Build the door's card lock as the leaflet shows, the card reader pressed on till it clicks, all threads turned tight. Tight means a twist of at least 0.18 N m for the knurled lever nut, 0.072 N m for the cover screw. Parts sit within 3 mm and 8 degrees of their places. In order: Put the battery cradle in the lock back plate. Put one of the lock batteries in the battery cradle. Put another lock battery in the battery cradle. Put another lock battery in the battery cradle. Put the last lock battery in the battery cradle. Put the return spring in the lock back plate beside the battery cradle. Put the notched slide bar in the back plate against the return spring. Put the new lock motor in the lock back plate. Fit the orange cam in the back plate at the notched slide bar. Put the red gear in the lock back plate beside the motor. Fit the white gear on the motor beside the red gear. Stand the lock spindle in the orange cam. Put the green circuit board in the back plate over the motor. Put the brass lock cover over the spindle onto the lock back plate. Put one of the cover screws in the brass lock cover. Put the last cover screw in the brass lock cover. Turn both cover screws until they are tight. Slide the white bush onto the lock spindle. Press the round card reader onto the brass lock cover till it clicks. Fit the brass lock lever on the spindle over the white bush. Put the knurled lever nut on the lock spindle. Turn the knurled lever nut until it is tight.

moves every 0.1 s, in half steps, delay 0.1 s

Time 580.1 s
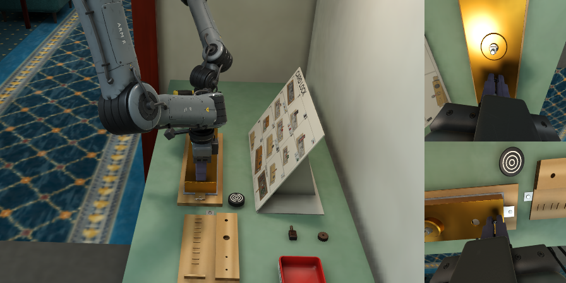C533 R493692506500600500498500400008e459599439 L494692556500600500406500533008e483588624

R500500500500604500500 L497502496500604500500
R500500500500604500500e438514520 L497502496500604500500
R500500500500604500500 L497502496500604500500
R500500500500604500500 L497502496500604500500
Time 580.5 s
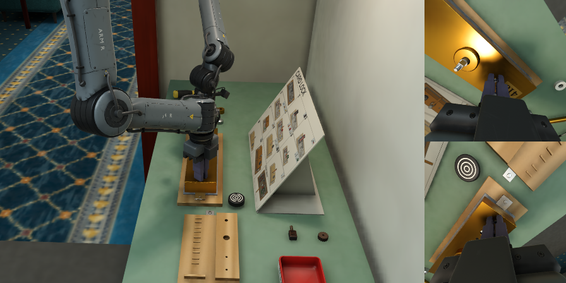C533 R493692506500600500426500432008e444602443 L494692556500600500459500591008e493582621

R500500500500604500500 L496502498500606500500e546470471
R500500500500580500500 L496502498500582500500
R498500499500538500500 L496502498500538500500
hold
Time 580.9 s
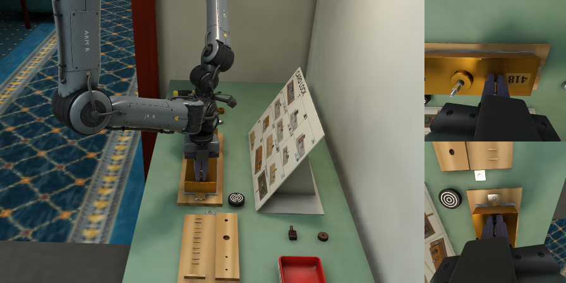C533 R493692506500600500400500492008e433604449 L494692556501600500523500597008e502576616

hold
L500500500500500500500
hold
hold
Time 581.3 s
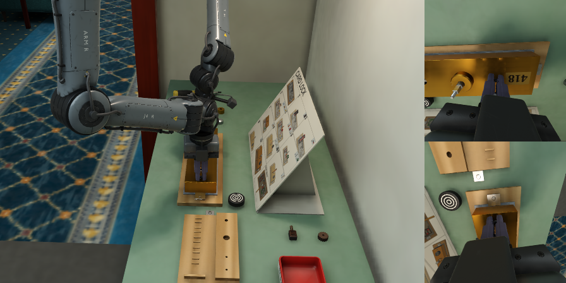C533 R493692506500600500400500494008e432604449 L494692556501600500526500597008e503575616

hold
R498500499500498500510 L500500500500498500510
R498500499500498500508 L500500500500498500508
hold
R500500500
R499500502500496500500 L500500496500494500500
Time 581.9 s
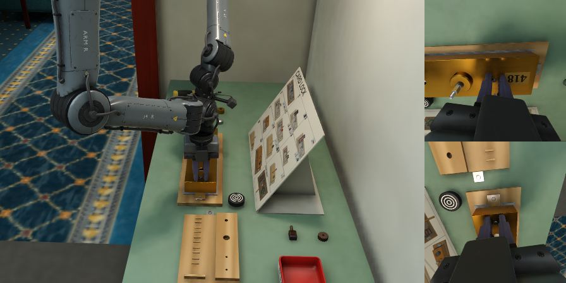C533 R493692506500600500400500493018e432604449 L494692557500600500525500597018e503575616

R499500502500462500500 L498500495499462502500
R500500500500420500500 L497498496499420502500
R503498499500400500500e552494472 L498500499500400500500
R500500500500396500500 L500500500500396500500
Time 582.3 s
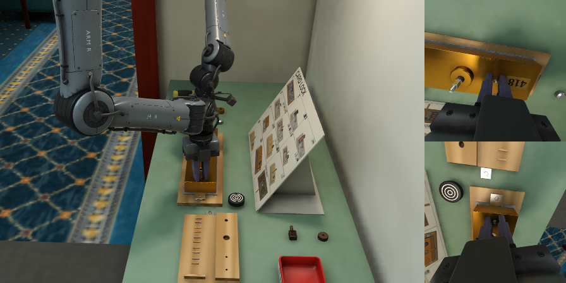C533 R493692506500600500407500464016e436604447 L494692556500600500495500600016e499578618

R500500500500396500500 L500500500500394500500
R500500500499396502500e564488479 L502500501500394500500
R500500500499396502500 L500500500500396500500
R502500501501396503500 L503500499500396500500e458524508
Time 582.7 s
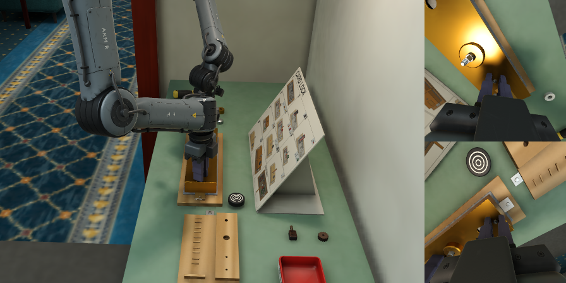C533 R493692506501600499461500408016e449601441 L493692556500600499425500566016e489584623

R498502499501396503500 L498500499500396500500
R500500500500396500500 L500500500500394500500
R499500502500396500500e566476493 L500502500500394500500
R499500502500396500500 L500502500500396500500
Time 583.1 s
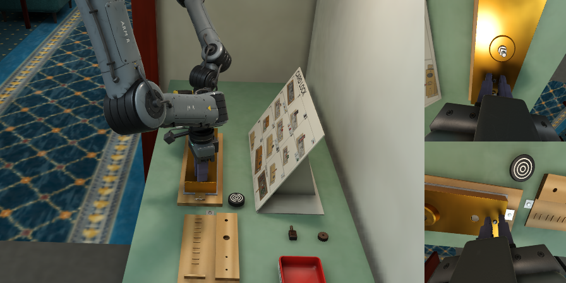C533 R493692506500600500539499408016e463597438 L494692556500600500400500492016e478590625

R503500499500396500500 L500500500500396500500e450522497
R500500500499396502500 L500500500500396500500
R500498500499396502500 L503500499500396500500
R499498502500396500500 L500500500500396500500
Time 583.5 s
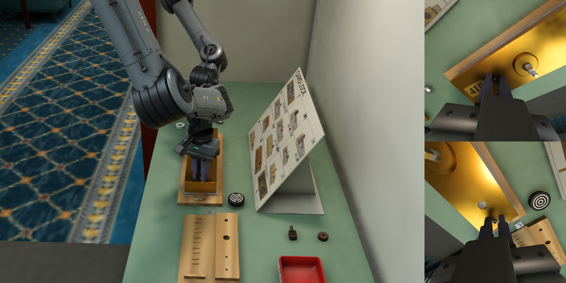C533 R493692506500600499593499464016e476591437 L494692556500600500437500423016e467595625

R499500502500396500500e553470511 L498500499500394500500
R499500502499396502500 L500500500500394500500
R502500501499394502500 L502498501500396500500e440514481
R500500500502394501500 L500500500500398500500
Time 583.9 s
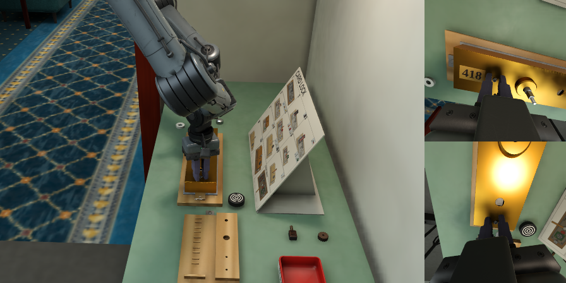C533 R493692507500600499591500542016e488585440 L494692556500600500513500401016e452600621

R501500498502396501500 L500500500500396500500
R498500499500396500500 L499500497500396500500
R499500502500396500500e545466531 L500500500501396498500
R500500500500398500484 L500500500501400498484
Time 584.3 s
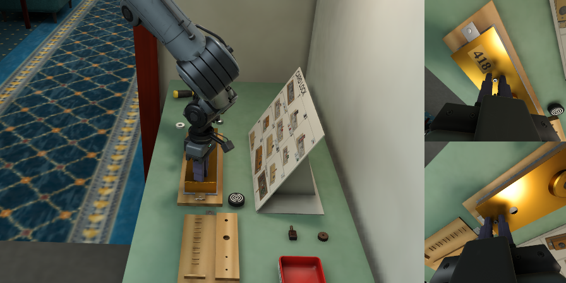C533 R492692506500600500533500595016e497579444 L494692556499600500580500440016e438603614

R503498499500432500500 L500498500501434498500e474502485
R498500499500474500500 L501498498500474500500
L502500501
R500500500
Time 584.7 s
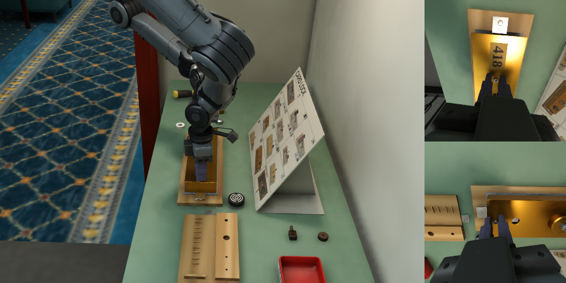C533 R493692506500600500482500598009e503574449 L494692556500600500599500487016e431603610

hold
R500500500500504500500 L498502499500504500500
R500500500500536500500 L498502499500538500500
R500500500500578500500 L498502499500580500500e540496531
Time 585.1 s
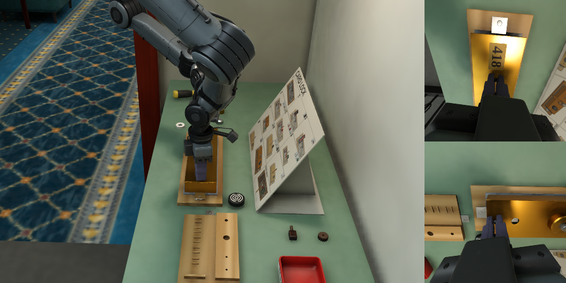C533 R492692506500600500483500599008e503574449 L494692556500600500599500486008e431603610

R500500500500600500500 L498502499501600498500
R500500500500604500500 L498502499501606498500
R500500500500606500500e460528478 L499502497500606500500
R500500500500606500500 L499502497500606500500
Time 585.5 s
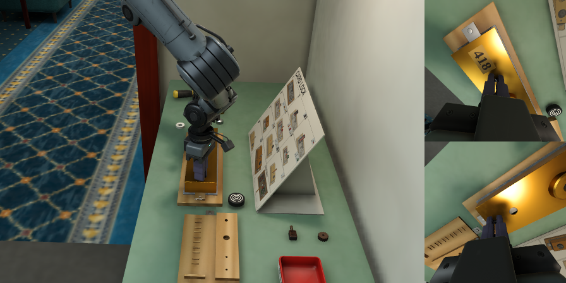C533 R493692506500600500558500582008e493582442 L494692556500600500560500420008e445601619

R500500500500604500500 L499502497500606500500e572484527
R500500500500604500500 L499502497500606500500
R500500500500606500500 L499502497500606500500
R500500500500606500500 L499502497500606500500
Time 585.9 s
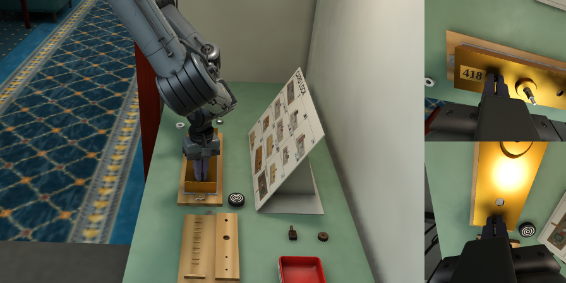C533 R493692506500600499597500525008e485587439 L494692556500600500494500400008e456599623

R500500500500604500500e453524492 L499502497500604500500
R500500500501604498500 L499502497500604500500
R500500500501604498500 L499502497500604500500
R500500500500604500500 L497502496500604500500e561474499
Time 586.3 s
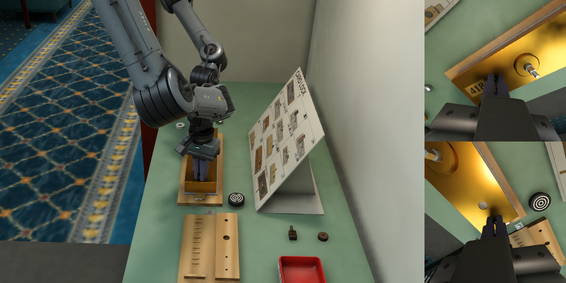C533 R493692506500600500585500448008e474593437 L494692556500600500424500435008e469594625

R500500500500604500500 L497502496500606500500
R500500500500606500500 L497502496500606500500
R500500500500606500500e442520509 L497502496500604500500
R500500500501604498500 L497502496500604500500
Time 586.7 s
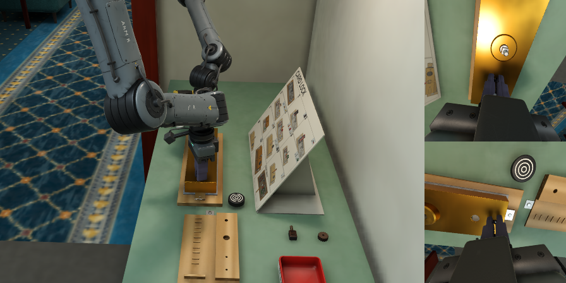C533 R493692506500600499521499402008e460598439 L494692556500600500401500510008e482588625

R500500500501604498500 L497502496500606500500
R500500500500604500500 L497502496500606500500
R500500500500604500500e440512521 L497502496500604500500
R500500500500604500500 L497502496500604500500
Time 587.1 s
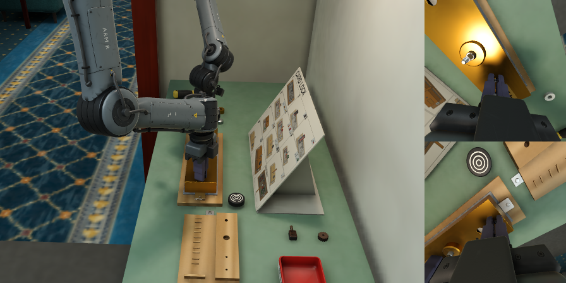C533 R493692506500600499444500417008e446602443 L494692556500600500438500579008e492583622

R500500500500604500500 L496502498500604500500e547470472
R500500500501600498500 L496502498500602500500
R500500500501568498500 L496502498500570500500
R500500500500526500500
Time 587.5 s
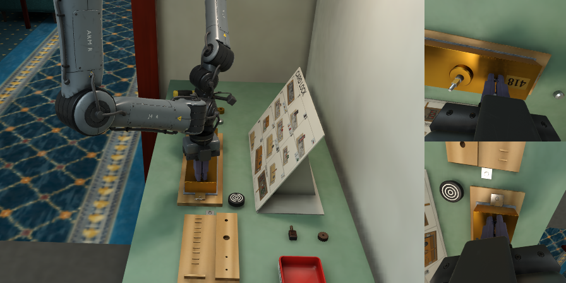C533 R493692506500600499402500481008e434604448 L494692556501600500513500599008e502576617

L496502498499504502500
hold
hold
L500500500500500500500
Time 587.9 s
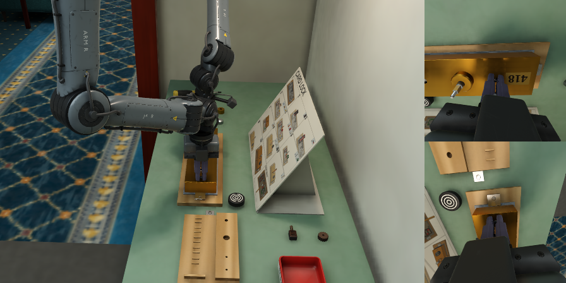C533 R493692506500600499400500494008e432604449 L494692556500600499525500597008e503575616

hold
hold
hold
L500500500500500500500
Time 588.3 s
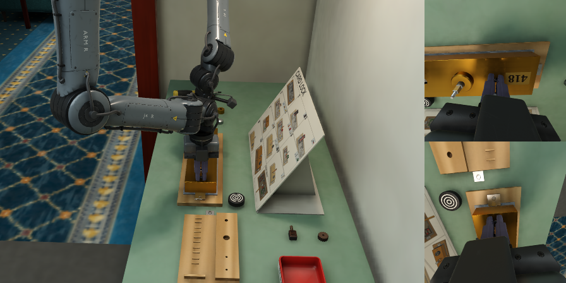C533 R493692506500600500400500493008e432604449 L494692556500600499526501597008e503575616

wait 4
R500500500500500500510 L500500500500498500510
R500500500500500500508 L500500500500498500508
hold
hold
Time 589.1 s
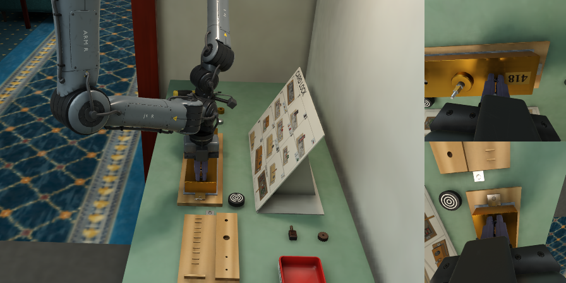C533 R493692506500600500400500493008e432604449 L494692556500600499526501596008e503575616

hold
hold
R500500500500480500500 L500498496500476500500
R500500500500438500500 L497500496500434500500
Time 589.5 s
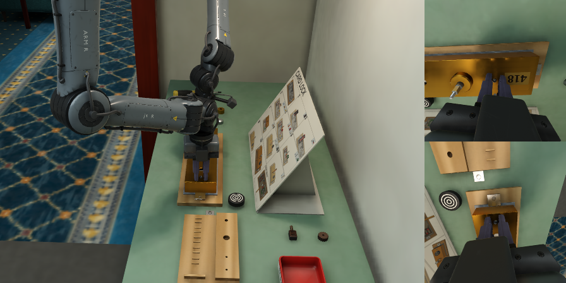C533 R493692506500600500400500491016e432604449 L494692556500600500524500597016e503575616

R500498500500406500500 L496500498500404500500
R500498500500396500500e555494471 L500500500500396500500
R500500500500396500500 L501500498500396500500
R501502498501396503500 L503500499500394500500e459526515
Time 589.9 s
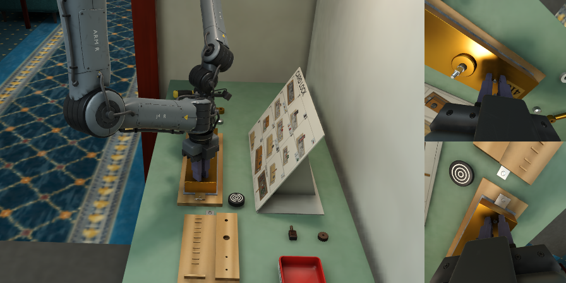C533 R493692506501600499430500429016e440603444 L494692556500600500455500589016e495580620

R499502502501396503500 L500500500499394502500
R502500501500396500500e570482481 L502500501500396500500
R500500500500396500500 L500500500500396500500
R499500497499396502500 L499500497500394500500
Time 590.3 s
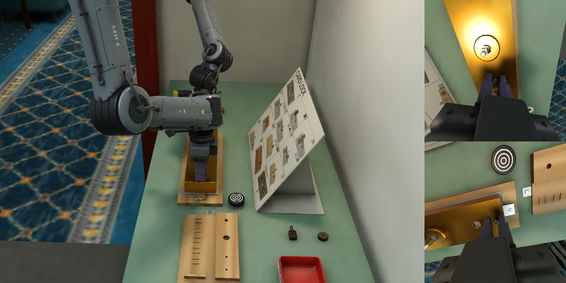C533 R493692506501600500502500400016e454600439 L494692556500600500404500530016e486586624

R499500502499396502500 L500502500500396500500
R499500502500396500500e565474495 L500502500500396500500e452522503
R500500500500396500500 L500500500500396500500
R502500501499396502500 L501498498500396500500
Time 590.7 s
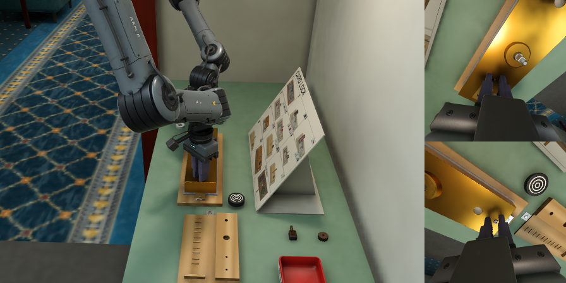C533 R493692506501600500573499432016e468595437 L494692556500600500412500452016e474592625

R499500502501396503500 L500500500500394500500
R499498502502396501500 L499500502500394500500e443520494
R501500498500396500500 L498500499498396499500
R502500501500396500500e553470515 L501500498500396500500
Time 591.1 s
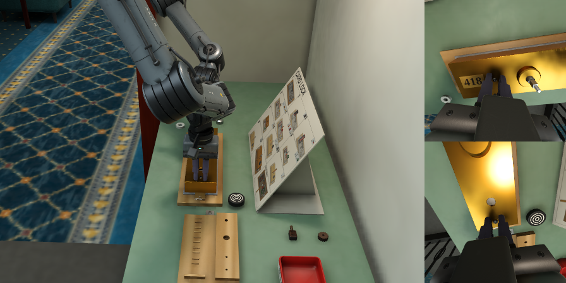C533 R493692506500600500600500505016e480589438 L494692556500600500474500403016e462597624

R499500502500396500500 L500500500500396500500
R498498499500394500500 L501500498500396500500
R497500501499396502500 L499500502500396500500
R500500500499396502500 L500500500500396500500e443510476
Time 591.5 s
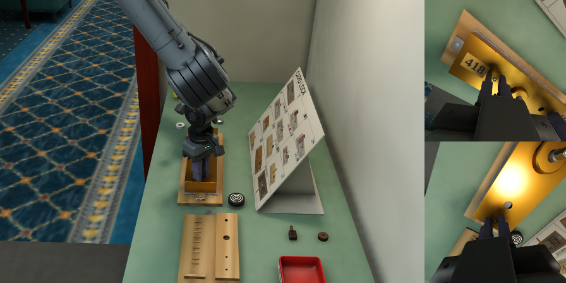C533 R492692506500600500565500576016e491583441 L494692556500600500552500415016e447601619

R502500501500396500500e546466530 L500500500500396500500
R502498501500396500500 L503500499501396498500
R500500500500416500484 L500500500501418498484
R498500499500456500500 L500500500500460500500
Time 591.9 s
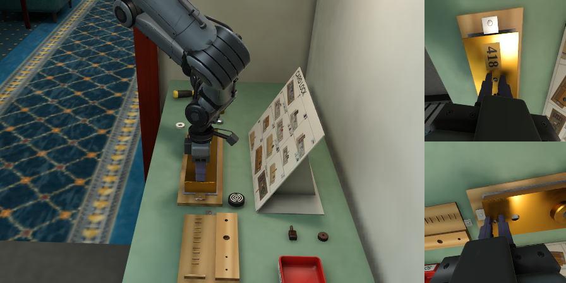C533 R493692506500600499487501599016e502575448 L494692556500600500598500482016e432603611

L500498500500490500500
L500500500
hold
hold
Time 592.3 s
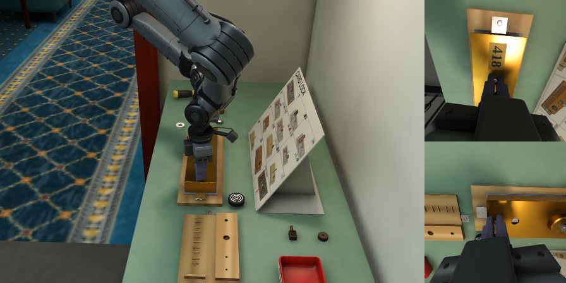C533 R492692506500600500482500598008e503574449 L494692556500600500599500486008e432603611

R502500501500520500500 L498500499500520500500
R502500501500562500500 L498502499500562500500
R502500501500594500500 L498502499500594500500e550496534
R502500501500604500500 L498502499500606500500
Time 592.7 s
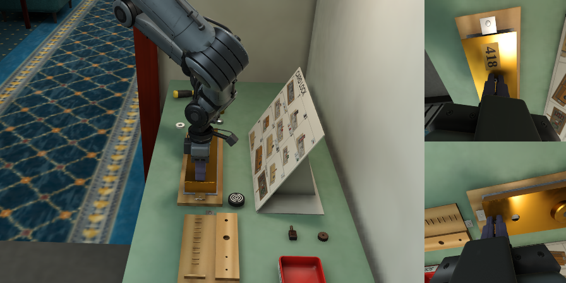C533 R492692506500600499513501599007e500576447 L494692556500600500590500457007e434603612

R502500501501606498500e461528476 L498502499500608500500
R502500501501606498500 L499502497501606498500
R500500500500606500500 L499502497501606498500
R501500498500606500500 L499502497500606500500e571482524
